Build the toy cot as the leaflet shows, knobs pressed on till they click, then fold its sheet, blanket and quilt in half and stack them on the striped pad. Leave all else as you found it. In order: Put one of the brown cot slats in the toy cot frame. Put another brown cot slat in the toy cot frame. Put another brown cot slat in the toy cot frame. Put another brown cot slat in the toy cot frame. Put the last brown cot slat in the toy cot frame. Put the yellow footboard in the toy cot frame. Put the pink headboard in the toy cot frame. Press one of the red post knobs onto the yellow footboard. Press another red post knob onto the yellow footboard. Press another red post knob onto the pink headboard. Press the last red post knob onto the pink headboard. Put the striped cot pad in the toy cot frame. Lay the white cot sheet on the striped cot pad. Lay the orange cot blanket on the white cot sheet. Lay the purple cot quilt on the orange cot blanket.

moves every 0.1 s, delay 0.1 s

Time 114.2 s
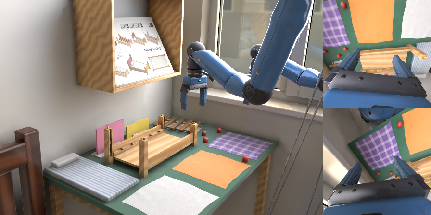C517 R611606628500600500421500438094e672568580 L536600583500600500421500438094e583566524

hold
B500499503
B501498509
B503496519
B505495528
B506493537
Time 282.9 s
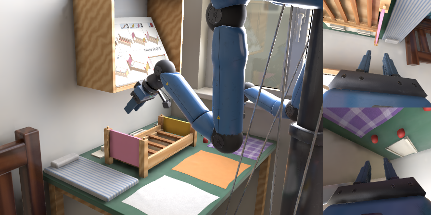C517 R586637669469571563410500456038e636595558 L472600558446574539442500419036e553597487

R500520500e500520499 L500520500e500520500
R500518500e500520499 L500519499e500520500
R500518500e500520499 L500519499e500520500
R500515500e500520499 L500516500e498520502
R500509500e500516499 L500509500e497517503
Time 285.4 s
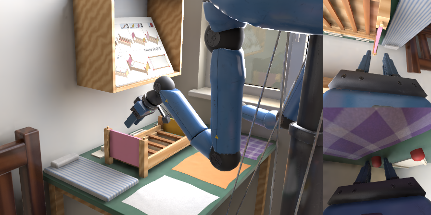C517 R581660678469570564410501456038e631604568 L472611558446574539442500419036e553610488

hold
hold
R500500499500500500462
hold
hold
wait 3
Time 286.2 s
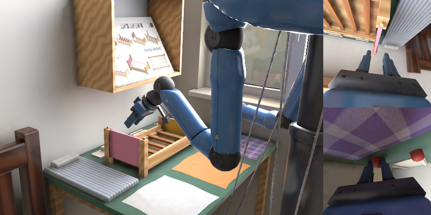C517 R581661678469570564410501456025e631605568 L472611558446574539442500419036e553610488

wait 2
R499494499
R498488498
R497482496
R494478495
R486476493500499500500
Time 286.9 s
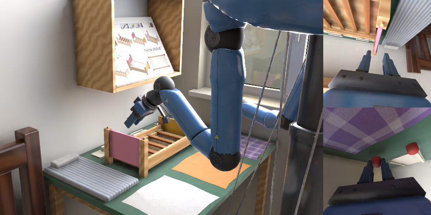C517 R579653676469570564410501456025e631605566 L472611558446574539442500419036e553610488

R479476492500497500500
R473477491500497500500
R470479491500497501500
R470480491500496500500
R470480491500496500500
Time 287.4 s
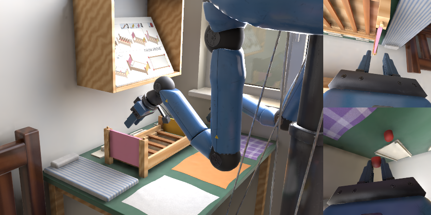C517 R565641671465570562413501451025e627605566 L472611558446574539442500419036e553610488

R469479491500496500500
R469480490500496500500
R469482491500496500500
R468484492500495501500
R466486492499495501500
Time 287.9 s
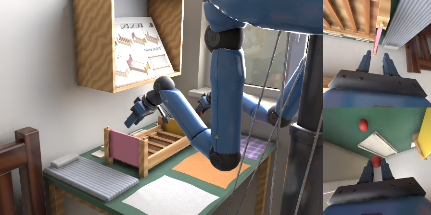C517 R548630665460570559417500444025e620602569 L472611558446574539442500419036e553610488

R465488492499495500500
R465491493500495500500
R464492494500494500500
R463492494500494500500
R464492494500495500500
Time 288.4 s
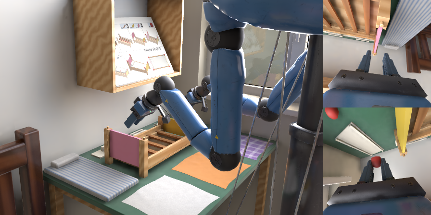C517 R526625660454571554424500435025e610596573 L472611558446574539442500419036e553610488

R464493494500495500500
R464494494500495500500
R467497497
R471501500500498501500
R476502500
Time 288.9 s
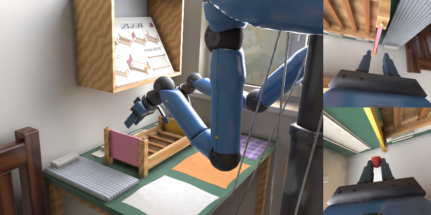C517 R509624658451571551428500431025e599588577 L472611558446574539442500419036e553610488

R481503501
R486502501
R491501500
R496500500
hold
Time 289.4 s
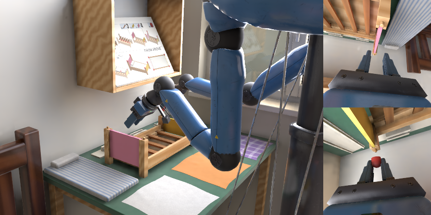C517 R502625659450570551428500430025e593583579 L472611558446574539442500419036e553610488

R500500500
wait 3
R500502500
R500504500
R500505500
R500506499
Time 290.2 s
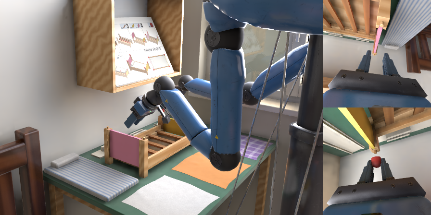C517 R501626659450570551428500430025e593583579 L472611558446574539442500419036e553610488

R500507499
R500505500
R500502500
hold
hold
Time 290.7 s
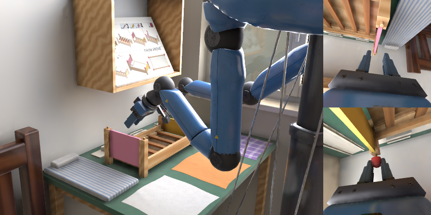C517 R501629658450570551428500430025e593583579 L472611558446574539442500419036e553610488

hold
R500501500
R500502500
R500503500
R500503500
R501504500
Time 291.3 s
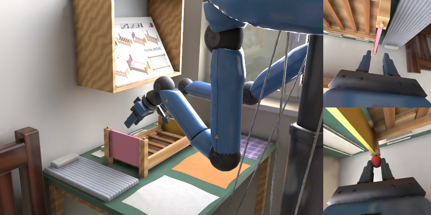C517 R501630659450570551428500430025e593583579 L472611558446574539442500419036e553610488

R501504500500500499500
R501503499
R501502499
R501502499 L501499500
R501502499
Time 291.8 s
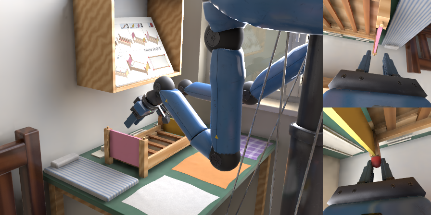C517 R501631659451570551428500430025e593582579 L472611558446575539442500419036e553610488

R501503499
hold
R501503500 L500500500
R501504500
hold
R501504499
R501505499
R500505500
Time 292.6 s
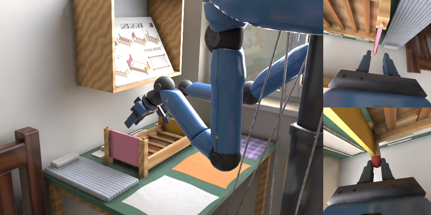C517 R501631659450570551428500430025e593582579 L473611558446574539442500419036e553610488

hold
R501505501
R502505500
hold
hold
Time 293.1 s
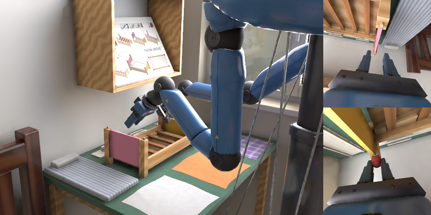C517 R501631659450570551428500430025e593582579 L473611557446574539442500419036e553610488

hold
R502505499
R502505498
R501505498
R500505498
hold
R500505498
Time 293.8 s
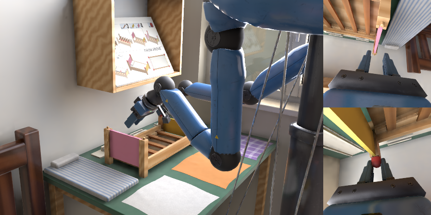C517 R501631659450570552428500430025e593582579 L473611558446574539442500419036e553610488

R499505499
hold
R499505500
R499504501
R500505502
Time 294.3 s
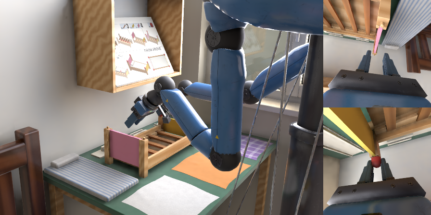C517 R501631659451570551428500430025e592582579 L473611557446574539442500419036e553610488

hold
R501504501
R502504502
R503505502
hold
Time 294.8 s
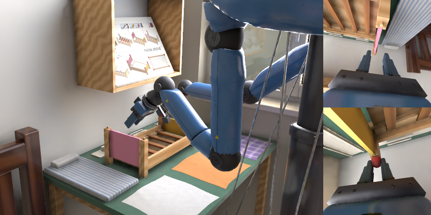C517 R501631659450570551429500430025e593582579 L472611557446574539442500419036e553610488

R504505501
R505505500
hold
R505505499
hold
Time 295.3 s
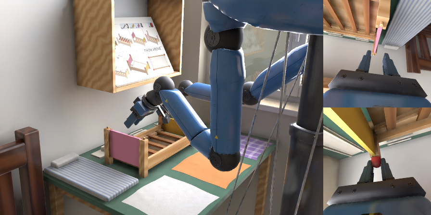C517 R501631659450570551429500430025e593583579 L472611557446574539442500419036e553610488

R505505498
R506505497
R505506496
R503506496
R502506497
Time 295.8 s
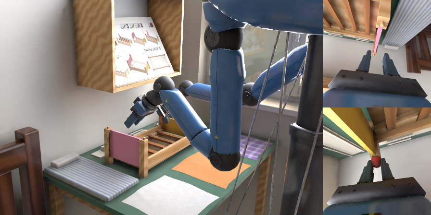C517 R502631658450569552428500430025e594584578 L472611558446575539442500419036e553610488

R501506498
R500506499
R499506499
R499506500
hold
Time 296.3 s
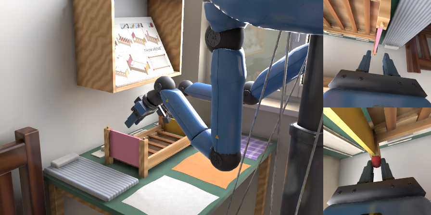C517 R502631658450570552428501430025e593582579 L473611558446574539442500419036e553610488

hold
R499505500
hold
R498505500
R497505501
R496504501
R496504502
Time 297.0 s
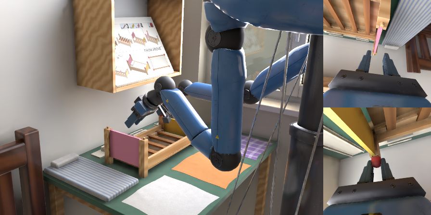C517 R501631658451571551428501430025e592581580 L473611557446574539442500419036e553610488

R495504503
R495504503
hold
R499505501
R500505501
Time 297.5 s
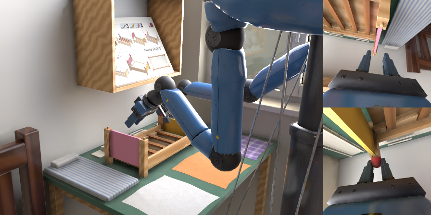C517 R501632659451570551428501430025e592581580 L473611557446574539442500419036e553610488

R500506501499500499500
R500507500
R501508500
R501509500
R501511500
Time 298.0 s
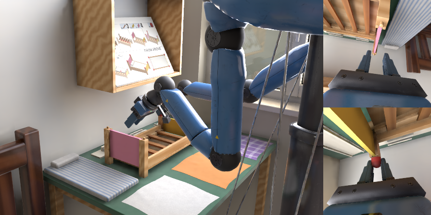C517 R501632659451570551428500430025e592581580 L473611557446574539442500419036e553610488

R501512500500500499500
R501513500
R501514500
R501515500499500499500
R501516500
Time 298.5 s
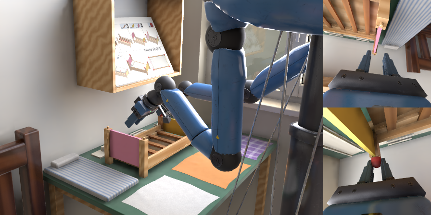C517 R501632659450569552428501430025e592582580 L473611557446574539442500419036e553610488

R502517500499500499500
hold
R498502502499500499500
hold
R498502502
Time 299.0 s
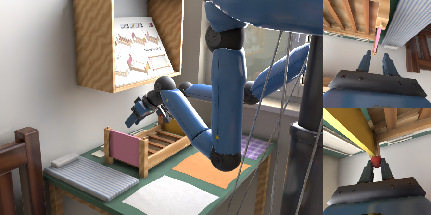C517 R501632659449569552428500430025e593582579 L473611557446574539442500419036e553610488

hold
hold
R499501502
R499500502
hold
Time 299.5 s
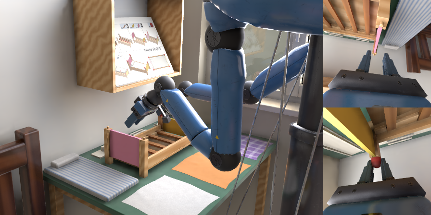C517 R501632659449569552428500430025e593582579 L473611558446574539442500419036e553610488

hold
hold
hold
hold
R500500501500500500500
hold
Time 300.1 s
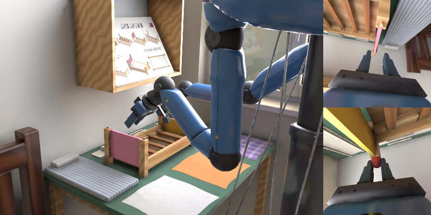C517 R501632659449569552429500430025e593582579 L472611558446574539442500419036e553610488

hold
hold
R500500500
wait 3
R500500500500500500513
hold
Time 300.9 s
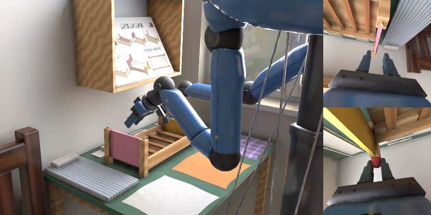C517 R501632659449569552429500430025e593582579 L472611558446574539442500419036e553610488

hold
hold
hold
hold
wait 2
R501494499 L500500500500500500503
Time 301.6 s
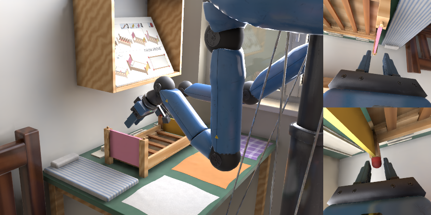C517 R501632659449569552429500430038e593582579 L472611558446574539442500419036e553610488

R503488498
R506483495
R510479492500501500500 L501499500
R516479493 L506499503500501500500
R524482494500502500500 L512499508500503500500
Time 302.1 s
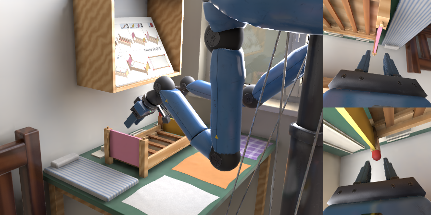C517 R504623656450569552428500431038e597588576 L473611558446575539442500419039e553610488

R532488497499504499500 L518498513501505501500
R537494499498505499500 L524498516501507501500
R538496501498505499500 L530498520501508501500
R539496501499505499500 L533498523501509501500
R539496500499505499500 L535497525501510500500
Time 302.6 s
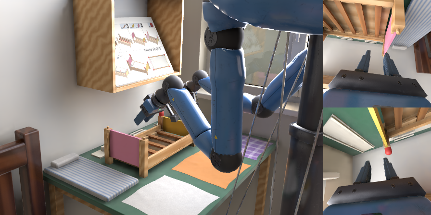C517 R523618656455571554423500436038e609596571 L485610567449573546432500426039e553610484

R539496500499505498500 L535497525501510500500
R539496501498505498500 L535497525501510501500
R539496501498505499500 L534498526501509501500
R539496500499504499500 L534500526501509500500
R538497498499504499500 L534501526501509500500
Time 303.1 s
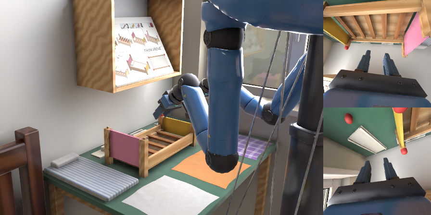C517 R547615656462573556417500444038e619602567 L506609583458572556419499441039e548610486

R538497495498505499500 L533501527501508500500
R538498492498505498500 L532503528501507500500
R537498490498505498500 L532503528501507499500
R537499489498505499500 L532504528500507499500
R537499488498505499500 L532504528500507500500
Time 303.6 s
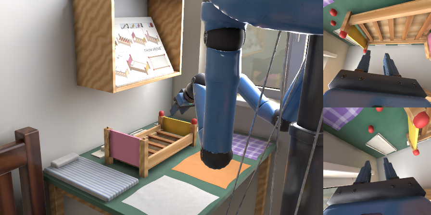C517 R568614652468576557412500452038e628606561 L524611600466571562412500452039e546611495

R537499488498505499500 L531504528500507500500
R537499488498505499500 L531504528500506500500
R537499488498506499500 L531505528500506500500
R537499488498506499500 L531505528500507499500
R537499488498505499500 L531504528500507499500
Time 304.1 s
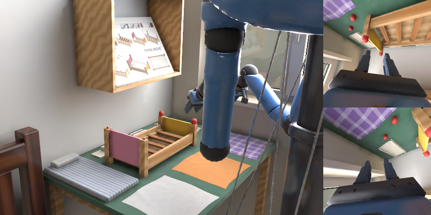C517 R587614647475578557408499460038e637609553 L539613614473571565407499462039e548610508

R536499487498505499500 L531504528501506500500
R536499488498505499500 L531506528501506500500
R534499489498504499500 L528508527500506500500
R530499490498504499500 L525510526500506500500
R524499491498504499500 L521514526500505499500
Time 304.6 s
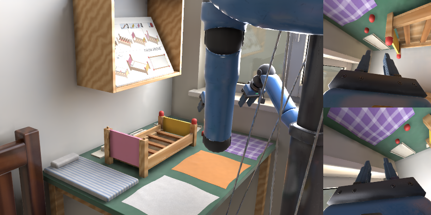C517 R607613641480581556405499468038e642610545 L555617631480571568404499473039e552607520

R519499493499503499500 L516518525500504499500
R514500495499502499500 L511523524
R510500497 L508527523500502500500
R505500498 L504530522
L500532521
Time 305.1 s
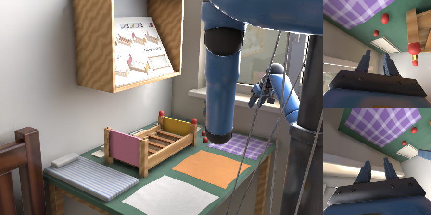C517 R616613638484582555404500472038e643611542 L563629645485571569402500478039e554603529

L498532519
L498529517
L498524514
L498519510
L498513507
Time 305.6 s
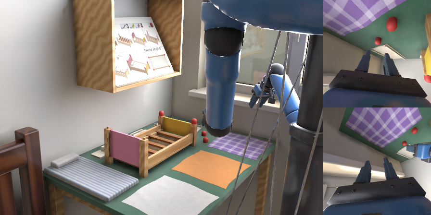C517 R616613638484582555404500472038e643611542 L562646655485571569402500479039e555600536

L499509505
R500499500 L500505503
hold
hold
hold
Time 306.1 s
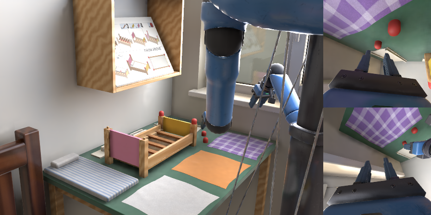C517 R616613638484582555404500472038e643611542 L562649656485571569402500479039e555599538

hold
L499502501
L499504504
L499507506
L499510508
L498512510
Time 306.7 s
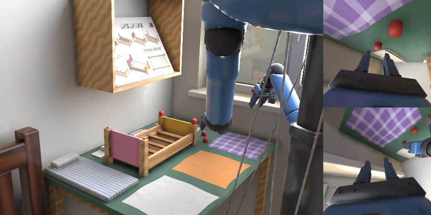C517 R616613638484582555404500472038e643611542 L561652659485571569402500479039e555597541

L498513511
L498512510
L498511509
L498510508
L499507506
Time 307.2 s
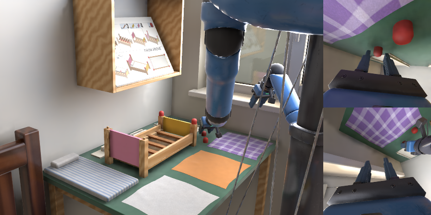C517 R616613638484582555404500472038e643611542 L560659665485571569402500479039e556591550

L499505504
L500504503
hold
hold
hold
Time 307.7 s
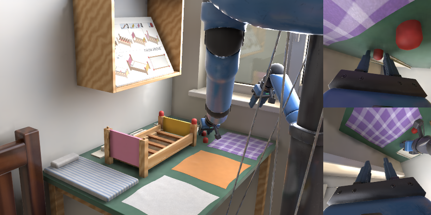C517 R616613638484582555404500472038e643611542 L560661666485571569402500479039e556589553

hold
hold
L500500500500500500461
hold
hold
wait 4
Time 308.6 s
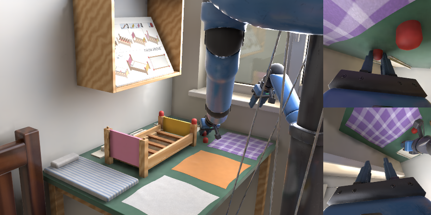C517 R616613638484582555404500472038e643611542 L560661666485571569402500479025e556589553

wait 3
L501494496
L502487493
L504480489
L505473486
L505467482
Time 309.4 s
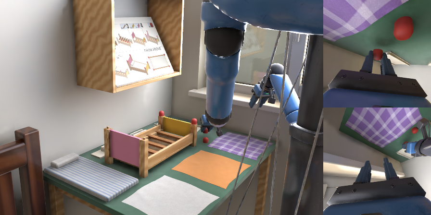C517 R616613638484582555404500472038e643611542 L562650660485571569402500479025e556595544

L505462480
L504460480
L502459480
L501460480
L500461480
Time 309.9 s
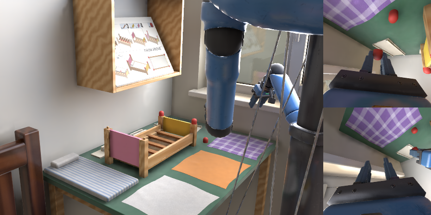C517 R616613638484582555404500472038e643611542 L564630650485571569402500479025e555602533

L497464479500499500500
L492469477500498500500
L485476476500497500500
L478482475500496500500
L471489474500495500500
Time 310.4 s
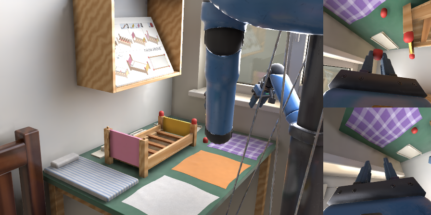C517 R616613638484582555404500472038e643611542 L558614636483571568403501475025e553605525

L466493473500494501500
L464495472500494501500
L463497471500494500500
L463497471500494500500
L463497471500494500500
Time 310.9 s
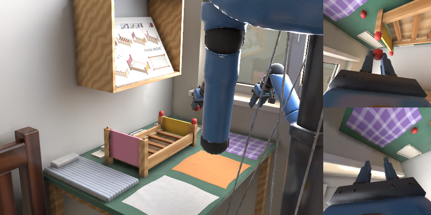C517 R616613638484582555404500472038e643611542 L539612620476571567406501465025e548609511

L463497471499494501500
L463497471500494501500
L463497472500494500500
L463497472500494500500
L463498472500494500500
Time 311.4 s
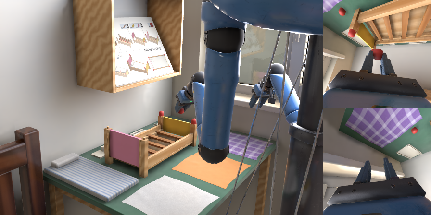C517 R616613638484582555404500472038e643611542 L517610602469571563411501455025e546611499

L462499473500494501500
L461500475500494501500
L461500476499495500500
L460501477499495500500
L459502478500495500500
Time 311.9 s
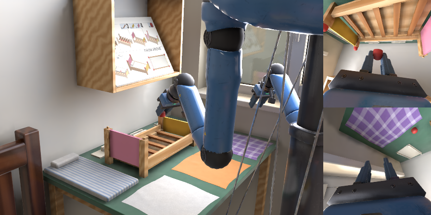C517 R616613638484582555404500472038e643611542 L498610589463571560415501447025e547611492

L459502478500495501500
L459502478500496501500
L459502478500496500500
L459502479500495500500
L459502480500495501500
